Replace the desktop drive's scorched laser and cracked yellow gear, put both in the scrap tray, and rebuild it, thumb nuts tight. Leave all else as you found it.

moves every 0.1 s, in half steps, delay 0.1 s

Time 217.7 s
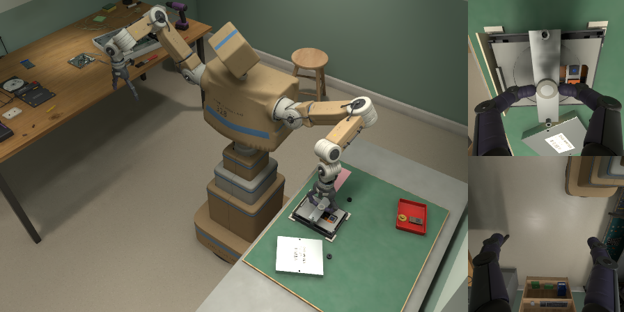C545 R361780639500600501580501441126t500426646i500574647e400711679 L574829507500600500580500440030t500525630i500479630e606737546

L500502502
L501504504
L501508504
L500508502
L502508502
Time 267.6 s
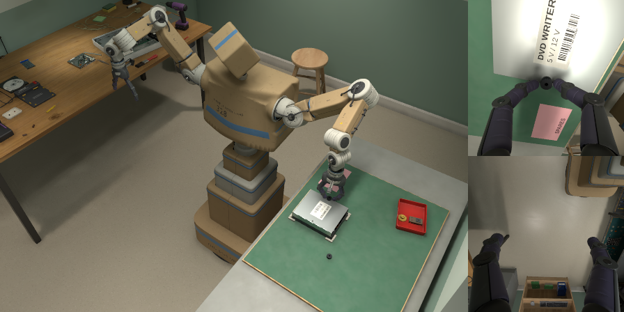C545 R361780639500600501580501441126t500426646i500574647e400711679 L585828521500600501403500526022t500520646i500481647e608729561

L500498502500378500500t500501500
L500498502500376500500
L500498502500376498500
L500496502500378498500i500499500
L500496502500378500500
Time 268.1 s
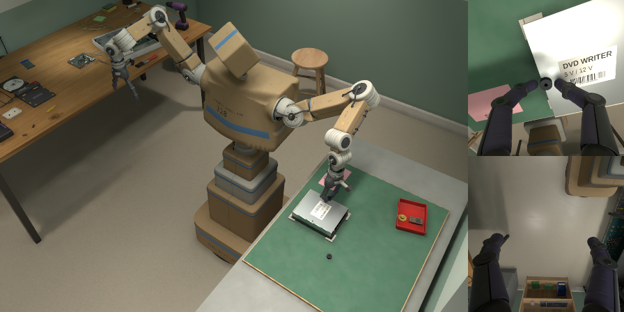C545 R361780639500600501580501441126t500426646i500574647e400711679 L585828521499600501430500429024t500521646i500480647e610731562

L500498502500378500500
L500498502500380500500
L500498502500380500500
L500498502500380500500
L500498502500378500500
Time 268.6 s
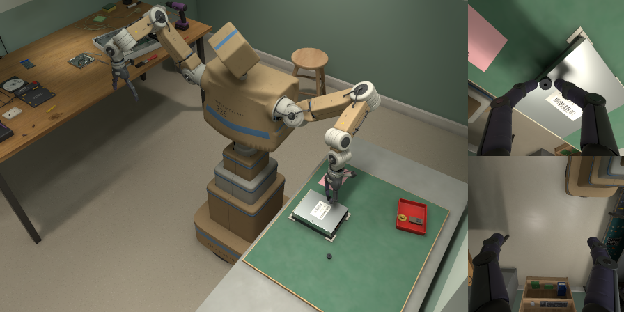C545 R361780639500600501581501441126t500426646i500574647e400711679 L585828521499600500529500404025t500521646i500479647e611732562

L500496502500380500500
L500496502500378500500
L500498502500378500500
L500498502500378500500
L500498502500378500500
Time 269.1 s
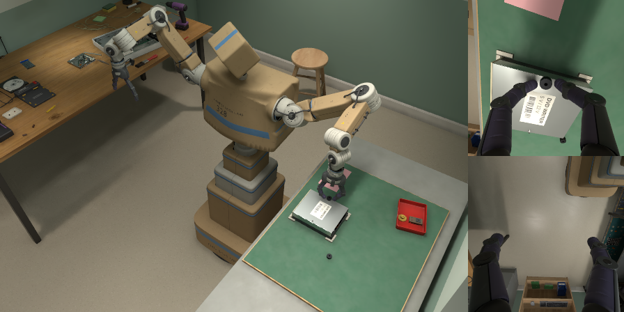C545 R361780639500600501580501441126t500426646i500574647e400711679 L585828521500600499598500480025t500521646i500479647e612734562

L500498502500380500500
L500498502500382500500
L500498502500378500500
L500496502500380500500
L500496502500378500500
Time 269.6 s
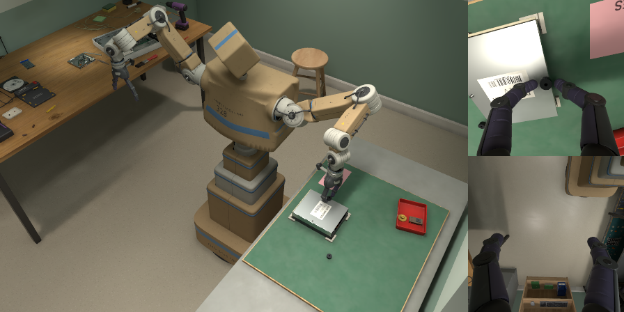C545 R361780639500600501580501441126t500426646i500574647e400711679 L585828521501600500565500576025t500521646i500479647e613735562

L500498502500380500500
L500498502500384500500
L500498502500398500500
L500498502500436500500
hold
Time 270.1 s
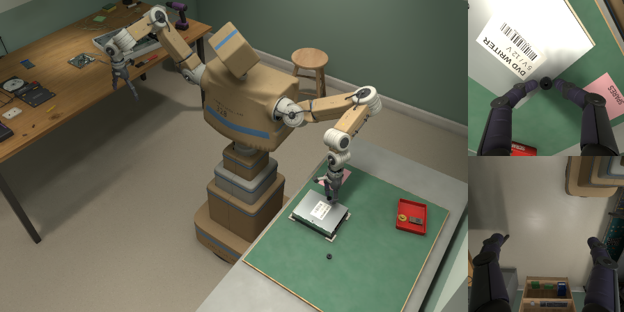C545 R361780639500600501581501441126t500426646i500574647e400711679 L585828521501600501470500595025t500521646i500479647e613737561

L500498502498494500500
hold
L500496502500500500500
hold
hold
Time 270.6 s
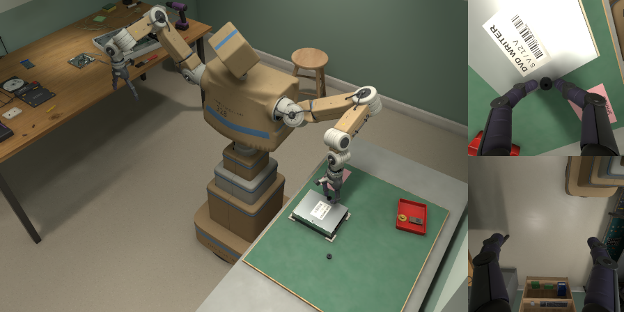C545 R361780639500600501580501441126t500426646i500574647e400711679 L585828521500600500459500591025t500521646i500479647e613737561

L502498502500504500500t500495500i500506500
hold
L501498504500506500500t500495500i500506500
L500498502498512500500t500501500i500506500
L500498502498544500500t500494498i500510496
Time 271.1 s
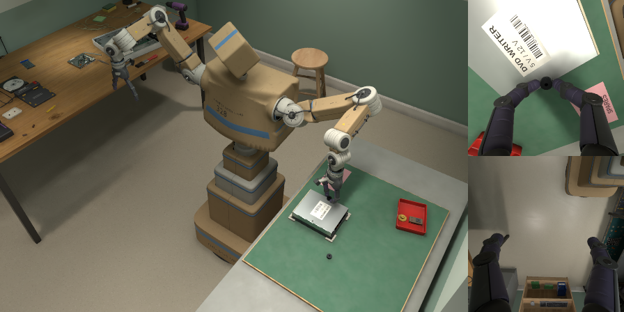C545 R361780639500600501580501441126t500426646i500574647e400711679 L585828521501600501462499592017t500517646i500483647e613737561

L500498502500580500500t500483492i500526487
L500498502500606500500t500472485i500537476
L500498502500614500500t500472484i500540473
L501496504500620500500t500472485
L501496504500620500500i500539475
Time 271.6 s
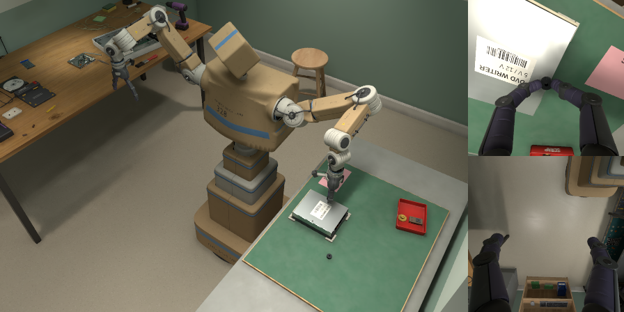C545 R361780639500600501581501441126t500426646i500574647e400711679 L585828521500600500530500595012t500515645i500486646e613736562

L500496502500622500500
L500496502500620500500
L500496502500622500500
L501496504500620500500
L501496504500622500500
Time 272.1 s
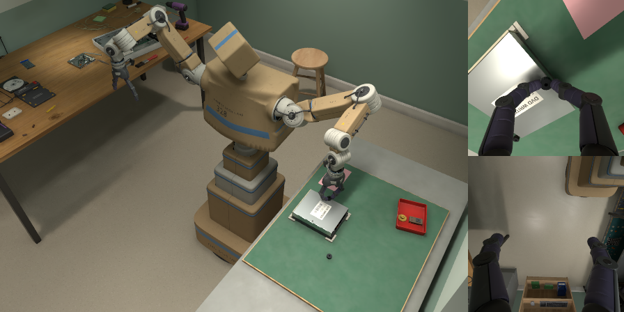C545 R361780639500600501580501441126t500426646i500574647e400711679 L585828521500600500598500520012t500515645i500486646e612734562

L500496502500620500500
L500496502498622500500
L502496502498620500500
L502496502498624500500
L502496502500620498500
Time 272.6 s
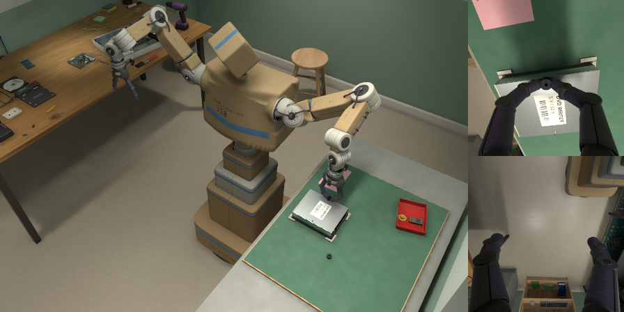C545 R361780639500600501581501441126t500426646i500574647e400711679 L585828521499600500573500432012t500515645i500486646e612733562

L500496502500614498500
L500496502500606500500
L500496502498594500500
L502496502498582500500
L502496502500578500500
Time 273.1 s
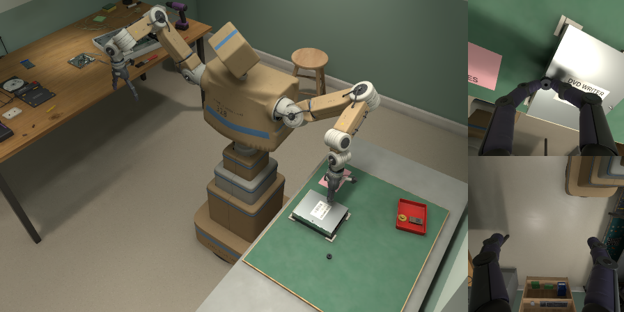C545 R361780639500600501581501441126t500426646i500574647e400711679 L585828521500600500475500403012t500515645i500486646e610731562

L500496502500574500500
L500496502500574500500
L500496502500574500500
L500496500500576500500
L500496500498576502500
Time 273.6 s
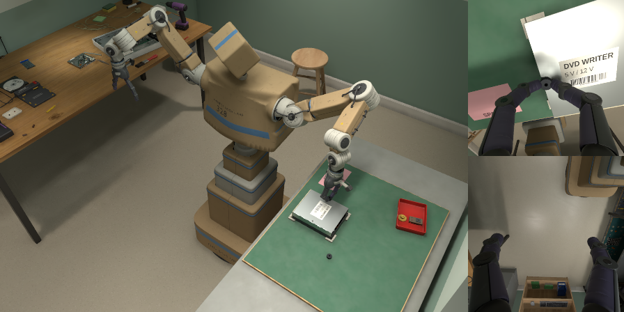C545 R361780639500600501580501441126t500426646i500574647e400711679 L585828521500600501420501440012t500515645i500486646e609730561

L500496502498574502500
L500496502500574500500
L500496500500576500500
L500496500500576500500
L500496502498574500500
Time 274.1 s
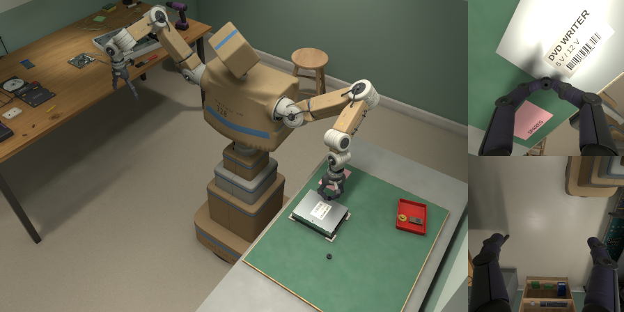C545 R361780639500600501580501441126t500426646i500574647e400711679 L585828521500600501400500502012t500514645i500486646e609729561

L500496502498576500500
L500496502500576500500
L500496502500572500500
L500496502500546500500
hold
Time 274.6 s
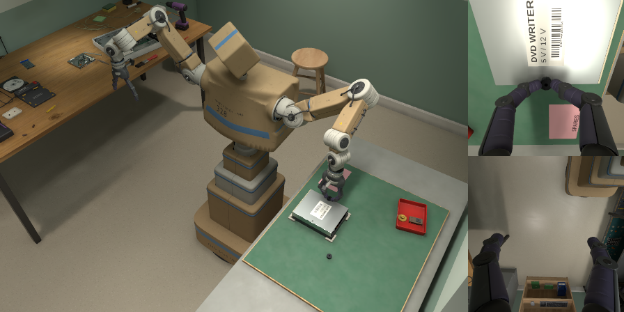C545 R361780639500600501580501441126t500426646i500574647e400711679 L585828521501600500422500562012t500515645i500486646e608728561

L500498502500492500500
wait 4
Lt500483493i500526487
Lt500497499i500505499
Lt500502500i500499500
Lt500503500i500497500
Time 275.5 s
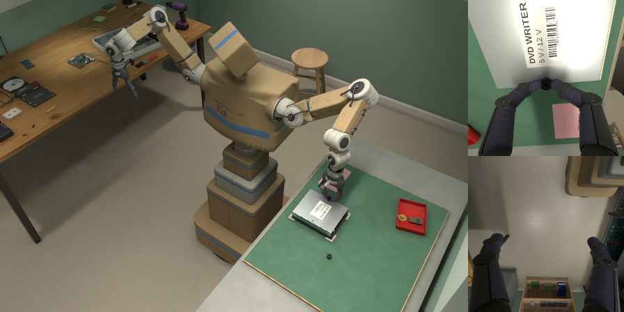C545 R361780639500600501580501441126t500426646i500574647e400711679 L585828521501600500424500564013t500515645i500486646e608728561

Lt500507500i500492500
Lt500508500i500491500
Lt500505500i500491500
Li500492500
L500490502
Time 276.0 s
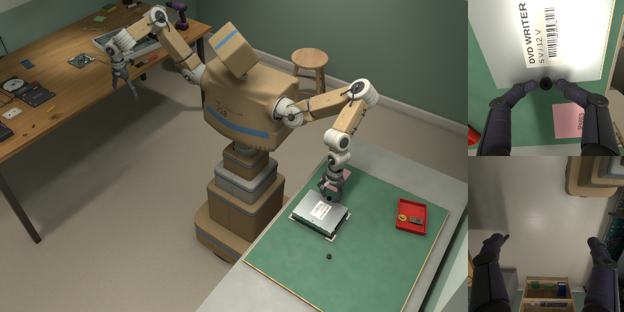C545 R361780639500600501580501441126t500426646i500574647e400711679 L585828521501600500424500565030t500524645i500478646e608728561

L500472502t500500501
L500462502498498502500i500501501
L502472498498494502500i500503500
L500486488500480500500i500504500
L496496466502454500500
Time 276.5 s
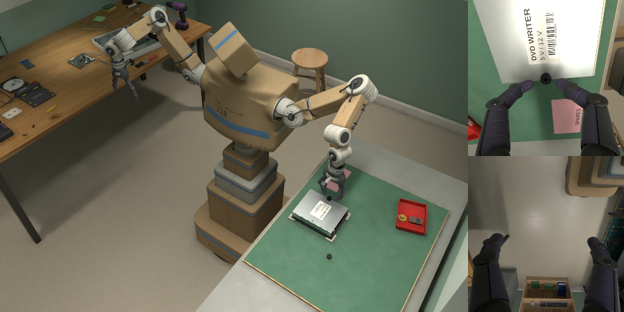C545 R361780639500600501580501441126t500426646i500574647e400711679 L585823520500600499423500563034t500524646i500474647e607726564

L494498446500428500500
L493498428500406500500
L492498420500392500500
L491498416498388500500
L491498416498388498500
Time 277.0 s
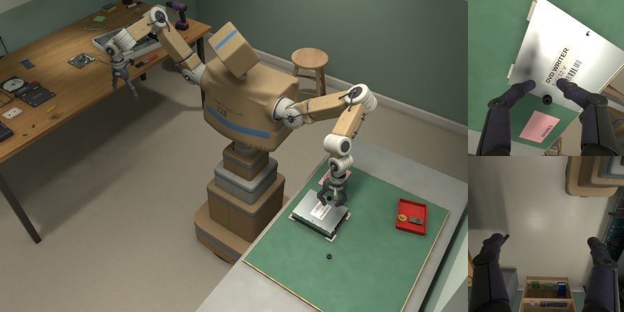C545 R361780639500600501580501441126t500426646i500574647e400711679 L583823506500600501400500503031t500524646i500476646e604730551

L491496416498386498500
L489498417498386498500
L489498417498386500500
L492498418498388500500
L491496416498388498500
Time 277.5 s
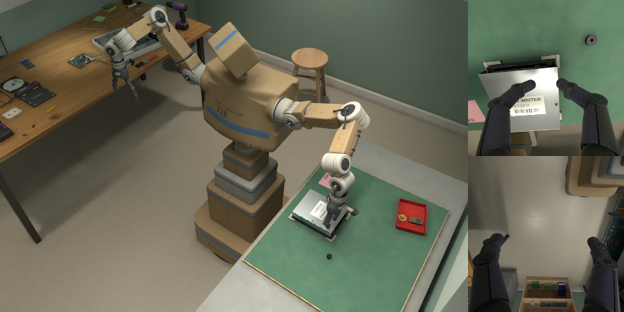C545 R361780639500600501581501441126t500426646i500574647e400711679 L581823486500600501435501424031t500524646i500476646e594736534

L491496416498390498500
L490500423498394498500
L492514432498408498500
L494540452498436498500
L497552474498464500500
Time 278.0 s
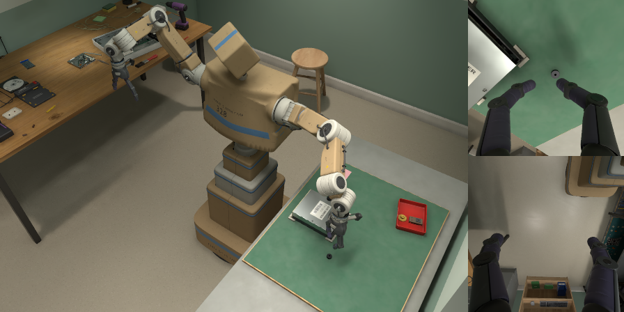C545 R361780639500600501581501441126t500426646i500574647e400711679 L578824464500600501533501406031t500524646i500476646e575744519

L500538490498484500500
L502516498
L500502502
L501498504498500500500
hold
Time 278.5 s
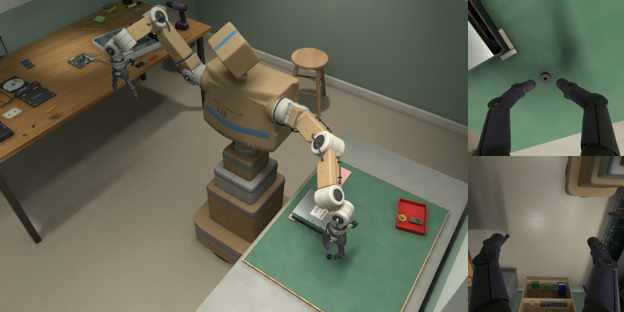C545 R361780639500600501580501441126t500426646i500574647e400711679 L578833460500600501548501412031t500524646i500476646e572751516

hold
hold
hold
L499496504
hold
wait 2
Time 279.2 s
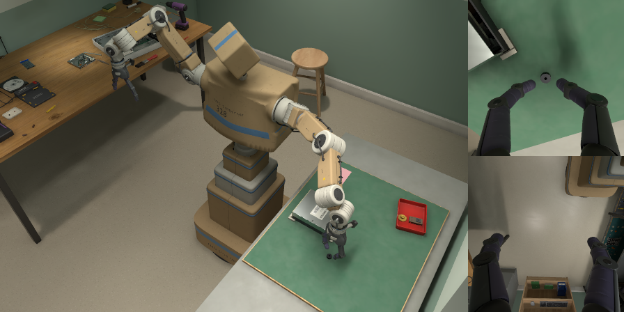C545 R361780639500600501580501441126t500426646i500574647e400711679 L578833460500600500548500412031t500524646i500476646e573750516

L498514502
L496532503
L496534503
L498522502
hold
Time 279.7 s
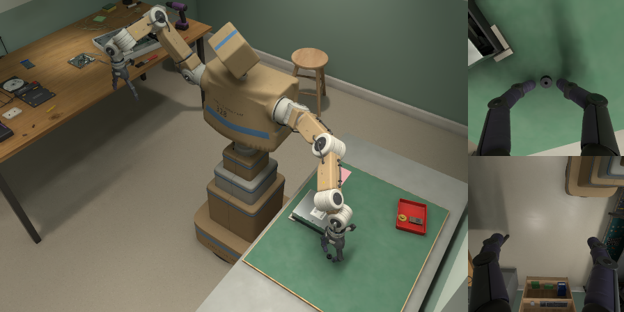C545 R361780639500600501581501441126t500426646i500574647e400711679 L577838460500600501548500413031t500524646i500476646e573753515

L501502504
hold
hold
Lt500494500i500505500
hold
Lt500494499
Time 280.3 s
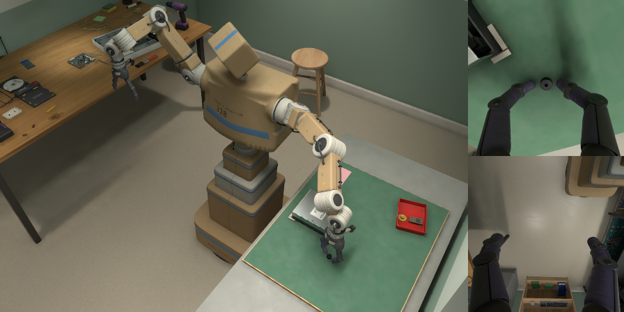C545 R361780639500600501581501441126t500426646i500574647e400711679 L577840460500600500548500412029t500523646i500477646e573754515

Lt500494499i500505500
Lt500495500i500504500
Lt500496500i500505500
Lt500499499i500503499
Lt500495497i500509496
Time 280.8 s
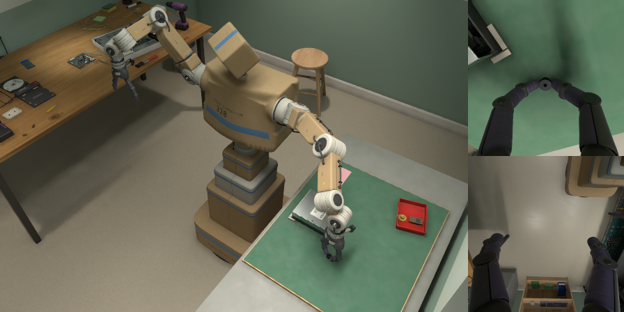C545 R361780639500600501580501441126t500426646i500574647e400711679 L577840460500600500548500412017t500516646i500483647e573754515

Lt500491496i500515494
Lt500490496i500515494
L500492502t500490496
L500476502t500489496
L498456502
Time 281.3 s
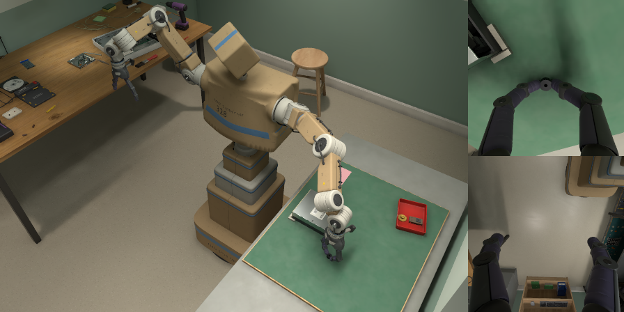C545 R361780639500600501580501441126t500426646i500574647e400711679 L577839460500600500548500413014t500515645i500485646e573754515

L499430504t500490496
L497412509500494500500
L495420515500472500500
L492442524500446500500
L488470535502418500500e520472519
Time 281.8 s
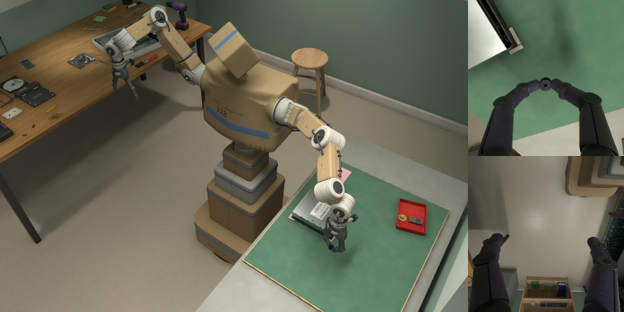C545 R361780639500600501580501441126t500426646i500574647e400711679 L577823461500600500555500416014t500515645i500485646e572745518

L485490543502400500500e535472526
L484498548502390500500e537474528
L484496548500388500500e535478526
L484496548500386502500e533484525
L484498548500386502500e530488523
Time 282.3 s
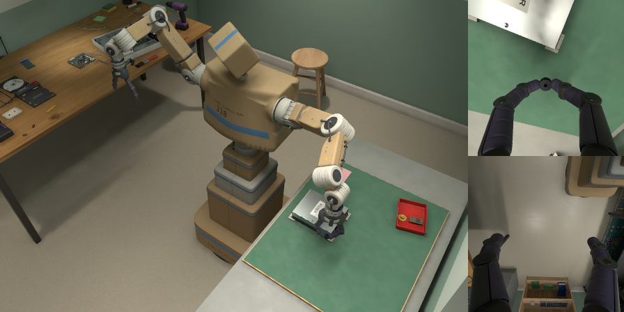C545 R361780639500600501580501441126t500426646i500574647e400711679 L573820470501600500599499486014t500515645i500485646e581738524

L484498546502388502500e524488522
L484496546502386500500e520486521
L484496548500384500500e520488521
L482496548500386502500e522492520
L484498548500384502500e520494519
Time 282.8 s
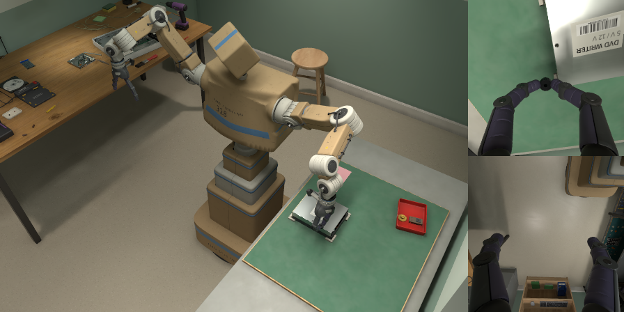C545 R361780639500600501580501441126t500426646i500574647e400711679 L569820481501600500566500575014t500515645i500485646e589735531

L483498544500388502500e515494518
L485498541502398500500e513496514
L488496537502412502500e512502510
L492496526500440502500
L497498515500466500500
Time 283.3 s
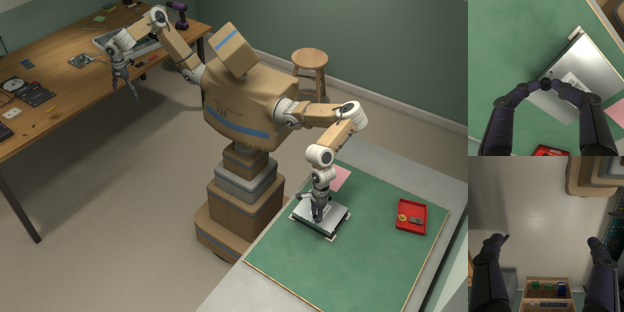C545 R361780639500600501581501441126t500426646i500574647e400711679 L565820492500600500480500598014t500515645i500485646e594734536

hold
hold
hold
hold
L501508504500506500500
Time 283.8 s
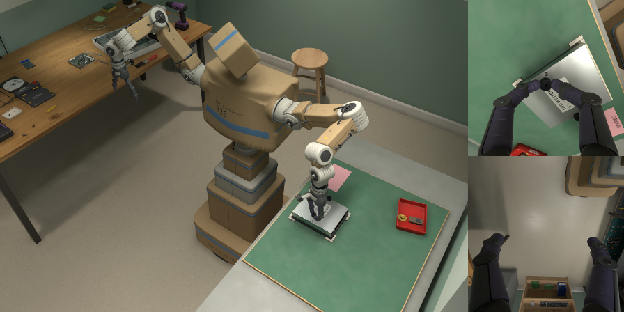C545 R361780639500600501581501441126t500426646i500574647e400711679 L565820493500600500465500594014t500515645i500485646e595735536

L501522504500512500500
L500528502500514500500
L500524502500512500500
L500516502500510500500
L500510502500512500500
